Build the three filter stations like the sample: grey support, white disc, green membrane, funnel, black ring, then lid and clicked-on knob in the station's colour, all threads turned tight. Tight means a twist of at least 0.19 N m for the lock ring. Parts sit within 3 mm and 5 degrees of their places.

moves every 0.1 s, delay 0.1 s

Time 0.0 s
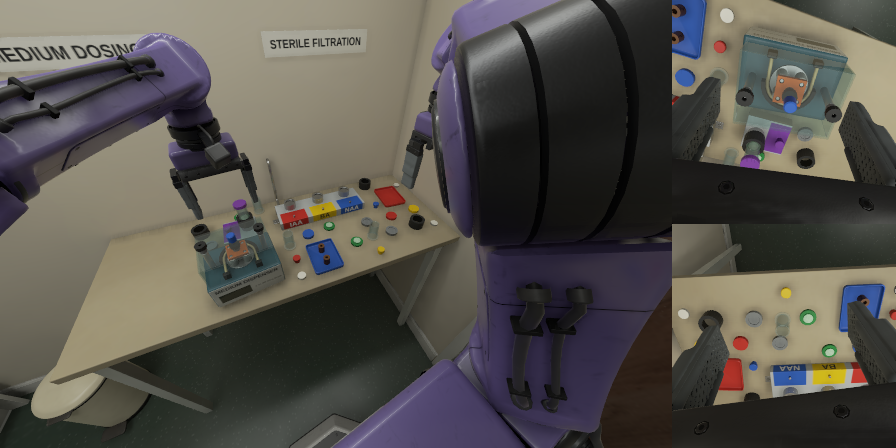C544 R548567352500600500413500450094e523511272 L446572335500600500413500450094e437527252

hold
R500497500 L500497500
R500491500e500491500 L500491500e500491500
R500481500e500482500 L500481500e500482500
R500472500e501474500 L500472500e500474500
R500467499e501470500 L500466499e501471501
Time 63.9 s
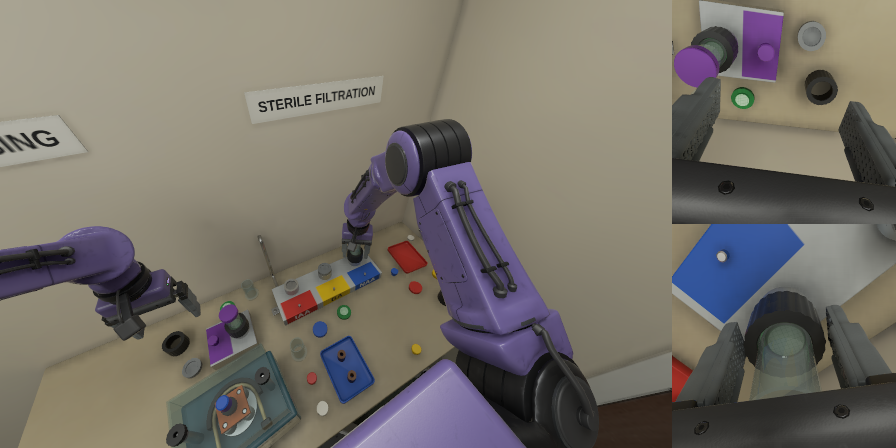C544 R517657372500600501400500508064e532538320 L412620298500600500410500457094e411519228

R500500500500426500500
R500500500500426500500
R500500500500426500500
R500500500500426500500
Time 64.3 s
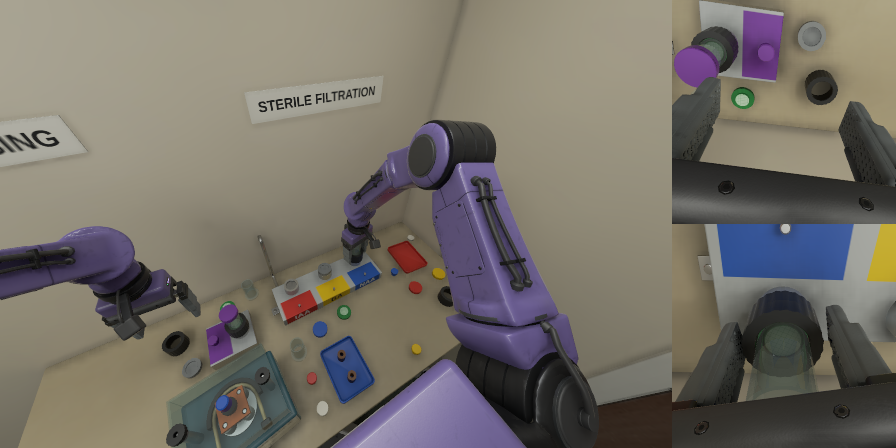C544 R517657372500600500431500428064e541539323 L412620298500600500410500457094e411519228

R500499500500425500500
R500500500501425500500
R500499500501426500500
R500500500500426500500
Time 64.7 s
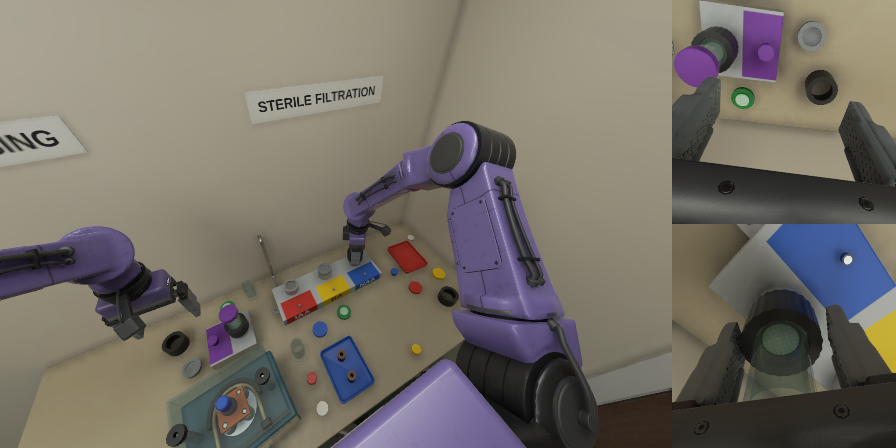C544 R517657372500600499503499400064e550542325 L412620298500600500410500457094e411519228

R500500500500426500500
R500500500500426500500
R500500501500426500500e530519504
R500500500500426500500
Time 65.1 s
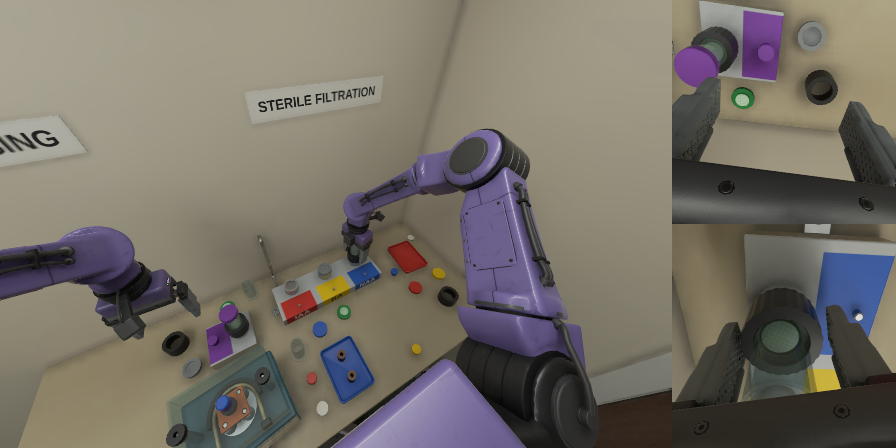C544 R517657372500600499567499425064e559546327 L412620298500600500410500457094e411519228

R500499501500433500485
R501499500500469500500
R500499500500512501500
R500500500500547500500
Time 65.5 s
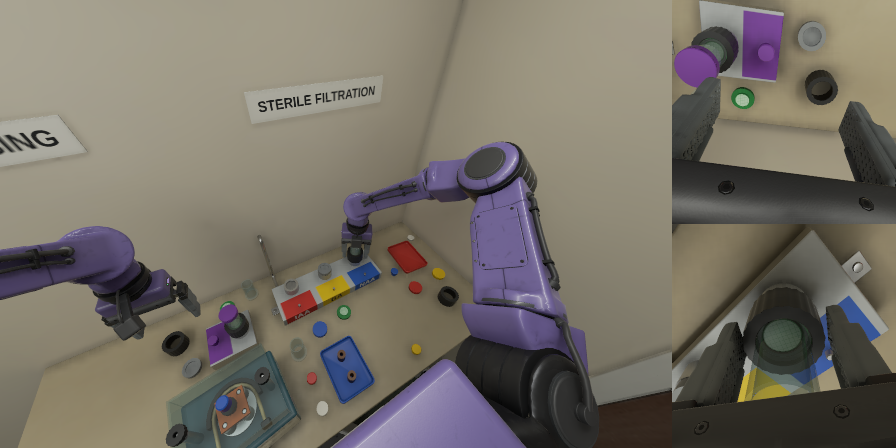C544 R517657372500600499600500496064e566551328 L412620298500600500410500457094e411518228

R499500500500564500500
R500500500500570500500
R500500500500573500500
R501500500500573500500e475484495
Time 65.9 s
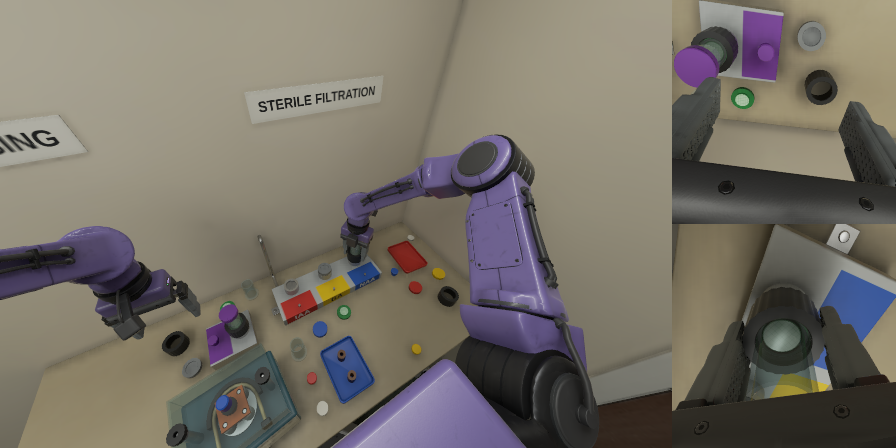C544 R517657373499600499583500444055e561547327 L412620298500600500410500457094e411518228

R501500500500573499500
R501500500500573499500
R501500499500573499500
R501500499500573500500
